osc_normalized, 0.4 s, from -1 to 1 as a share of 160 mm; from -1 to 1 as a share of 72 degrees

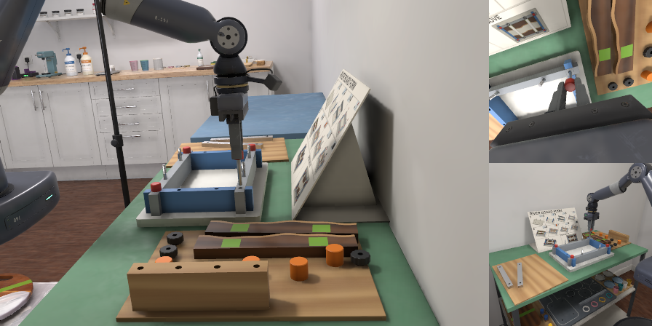R 613 70 148, 0 0 -100, 2 -100 0, 19. Base. Camera 736 -790 379, -12 95 -28, 99 11 -7

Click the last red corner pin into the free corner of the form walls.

[0.001, -0.001, -0.025, 0.000, 0.000, 0.000, 1.00, 0.000, 0.000, 0.000]
